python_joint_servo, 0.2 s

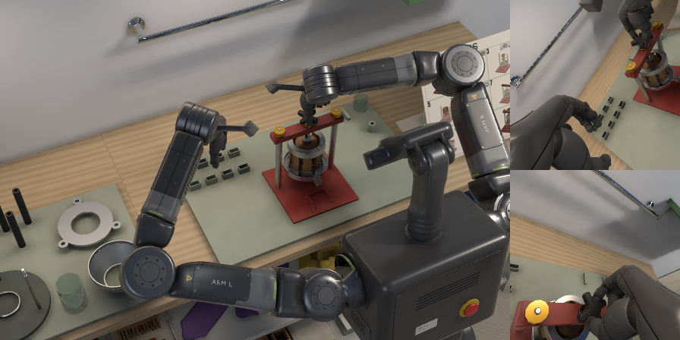R joints 131 10 -97 90 85 -98 103, 518 3 242, 1 1 -100, 89 -45 0, 6, tips 13 33 123, 16 63 125, 7 45 62, -10 43 56, -22 42 51. L joints 138 66 -96 108 105 -77 16, 459 264 283, 0 0 -100, -87 50 0, 40, tips 15 -19 124, 24 -74 125, 6 -75 125, -10 -40 66, -22 -39 59. Torso joints 188. Base. Camera -571 635 1434, 61 -28 -74, -42 -91 -1
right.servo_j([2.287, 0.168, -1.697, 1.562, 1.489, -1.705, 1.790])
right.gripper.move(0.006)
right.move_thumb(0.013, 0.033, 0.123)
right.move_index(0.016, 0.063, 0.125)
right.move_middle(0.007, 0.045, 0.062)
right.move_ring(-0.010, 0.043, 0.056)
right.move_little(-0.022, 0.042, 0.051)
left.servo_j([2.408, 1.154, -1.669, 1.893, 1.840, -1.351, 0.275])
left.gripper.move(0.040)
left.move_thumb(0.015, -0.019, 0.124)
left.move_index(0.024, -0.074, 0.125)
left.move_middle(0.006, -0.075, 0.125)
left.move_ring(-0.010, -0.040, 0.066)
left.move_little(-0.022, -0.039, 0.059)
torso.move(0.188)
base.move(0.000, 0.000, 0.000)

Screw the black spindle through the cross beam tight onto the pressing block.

right.servo_j([2.290, 0.156, -1.700, 1.547, 1.499, -1.729, 1.822])
right.gripper.move(0.000)
right.move_thumb(0.024, 0.071, 0.103)
right.move_index(0.025, 0.021, 0.100)
right.move_ring(-0.011, 0.042, 0.056)
right.move_little(-0.021, 0.041, 0.051)
left.servo_j([2.408, 1.155, -1.669, 1.894, 1.840, -1.351, 0.276])
left.move_thumb(0.016, -0.019, 0.124)
left.move_little(-0.021, -0.039, 0.059)
